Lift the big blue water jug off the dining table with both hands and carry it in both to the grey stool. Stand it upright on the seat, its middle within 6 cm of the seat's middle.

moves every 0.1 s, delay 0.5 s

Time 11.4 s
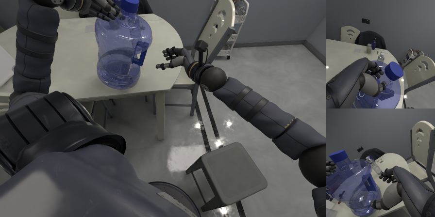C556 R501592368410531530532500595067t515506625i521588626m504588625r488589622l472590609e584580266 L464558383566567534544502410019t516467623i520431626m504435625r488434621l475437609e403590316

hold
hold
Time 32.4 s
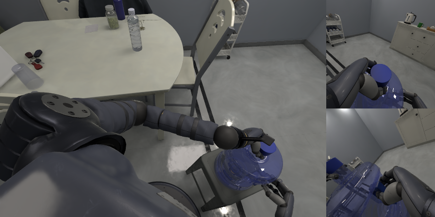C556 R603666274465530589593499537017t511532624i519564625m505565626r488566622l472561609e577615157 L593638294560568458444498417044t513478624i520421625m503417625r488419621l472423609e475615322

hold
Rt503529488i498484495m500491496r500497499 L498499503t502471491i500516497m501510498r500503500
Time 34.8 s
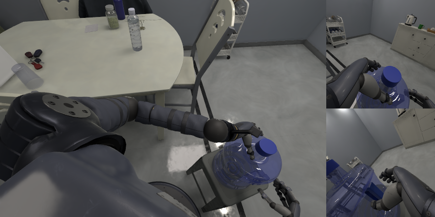C556 R607667265465531589593500537071t515504624i521590626m504590626r487591622l472592608e580610152 L585634300561567458444499417094t515508624i521398625m504398626r487398622l472399604e466613326

L495494503
R501499499l500499501
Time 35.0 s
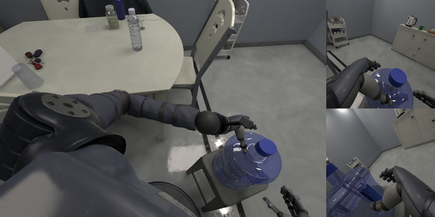C556 R610666258465531589593500537078t515500624i521593626m504593626r487594622l472595607e583605148 L578630305561567459444500417096t515509624i521398626m504397625r487396622l472398604e459609331

hold
R500500500
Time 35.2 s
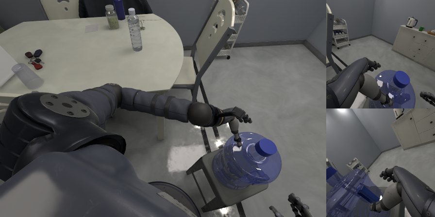C556 R612664251465531588593500537083t515498624i521596626m504596626r487596622l472596607e585600144 L572624309561567459444500417096t515509624i521398626m504397626r487396622l472398603e453604335

Rl500501500
hold
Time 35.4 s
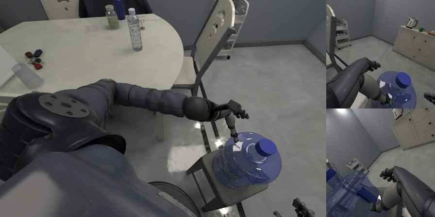C556 R613663248465531589593500537083t515497624i521596626m504596626r487596622l472596606e586597143 L569621311561567458444500417096t515509624i521398626m504397626r487396622l472398603e451602336

hold
hold
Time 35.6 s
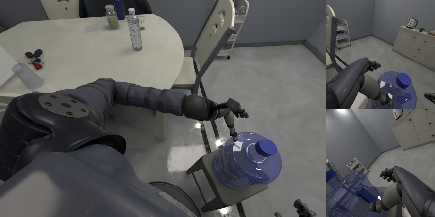C556 R613663248465531589593500537084t515497624i521596626m504596626r487596622l472597606e586597143 L569621311561567458444499417096t515509624i521398626m504397626r487396622l472398603e450602337

hold
hold
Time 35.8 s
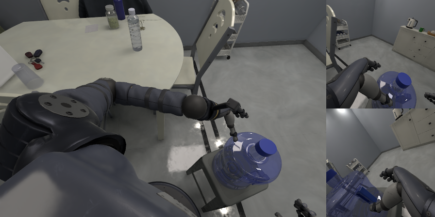C556 R613663248465531589593500537084t515497624i521596626m504596626r487596622l472595607e586597143 L569621311561567458444499417096t515509624i521398626m504397626r487396622l472398603e450602337

hold
hold
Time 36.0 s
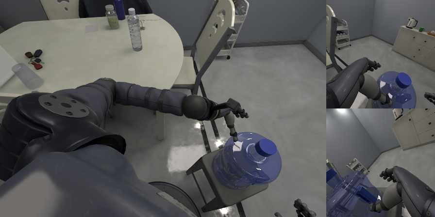C556 R613663248465531589593500537084t515497624i521596626m504596626r487596622l472595607e586597143 L569621311561567458444499417096t515509624i521398626m504397626r487396622l472398603e450602337

hold
hold
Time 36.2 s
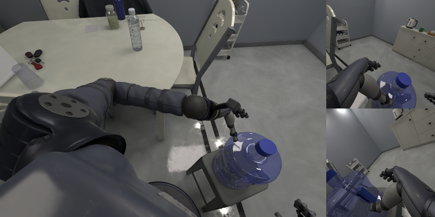C556 R613663248465531589593500537084t515497624i521596626m504596626r487596622l472595607e586597143 L569621311561567458444499417096t515509624i521398626m504397626r487396622l472398603e450602337

hold
hold
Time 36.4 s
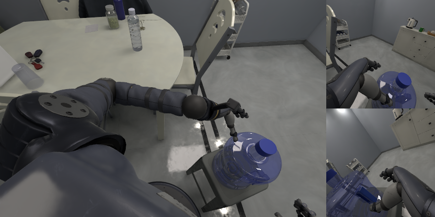C556 R613663248465531589593500537084t515497624i521596626m504596626r487596622l472595607e586597143 L569621311561567458444499417096t515509624i521398626m504397626r487396622l472398603e450602337

hold
hold
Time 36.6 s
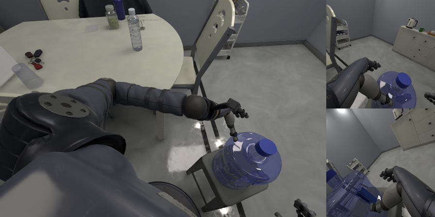C556 R613663248465531589593500537084t515497624i521596626m504596626r487596622l472595607e586597143 L569621311561567458444499417096t515509624i521398626m504397626r487396622l472398603e450602337

done
